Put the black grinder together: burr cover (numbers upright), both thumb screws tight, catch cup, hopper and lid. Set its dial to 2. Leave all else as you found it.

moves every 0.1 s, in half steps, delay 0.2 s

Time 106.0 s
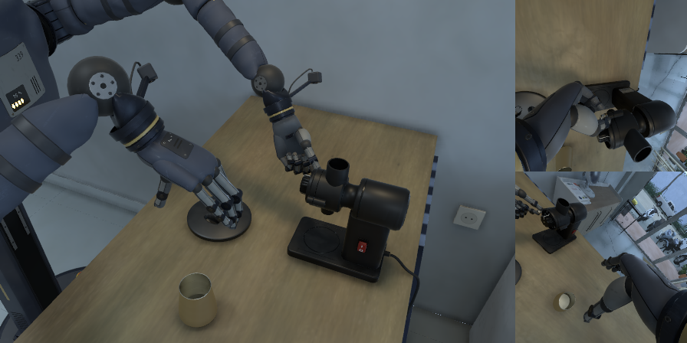C538 R478606366500600500599500483096t515488623i521606624m504606625r487607622l472604602e397591323 L532636427538529412483409463008t517469624i515436625m506457574r490460566l479461560e454559500

Lt494507501
hold
Lt494507501
L495502493491500504500t494507501e508522523
L494504491475500510500e513548552
L495506493468500516500t493508501e515566560
L495506495464500516500e510568555
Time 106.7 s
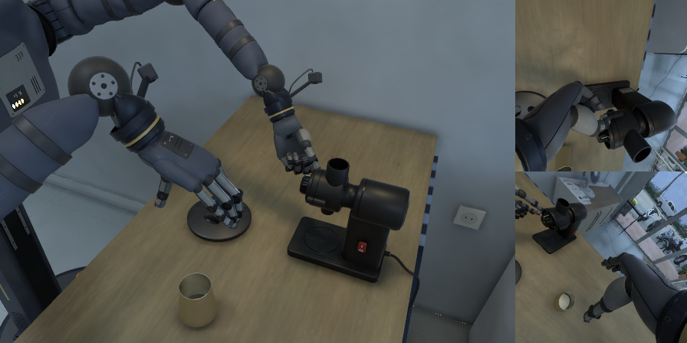C538 R478606366500600500599500483096t515488623i521606624m504606625r487607622l472604602e397591323 L532636427538527411485407465008t516470624i515436625m506457574r490460566l479461560e454560502

L495504495464500515500
L493502493464500515500t494506501
L496504499466500514500t499500500
L500506502466500514500t502497500
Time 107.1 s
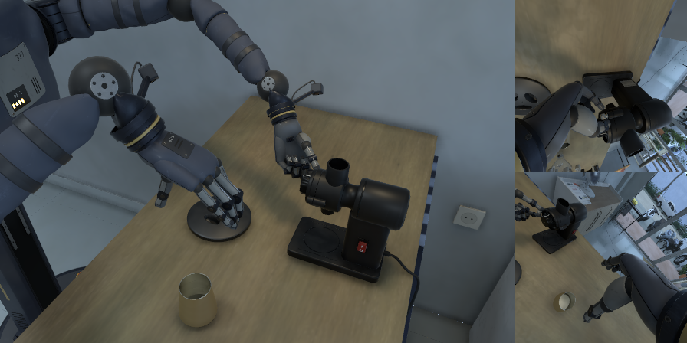C538 R478606366500600500599500483096t515488623i521606624m504606625r487607622l472604602e397591323 L532636426536508407496401490014t512476625i515436625m506457574r490460566l479461560e457574514

L501506504464498515500t505494499
L498504500464498515500
L498502498475498510500t503496499
L498500498489500504500t501498500
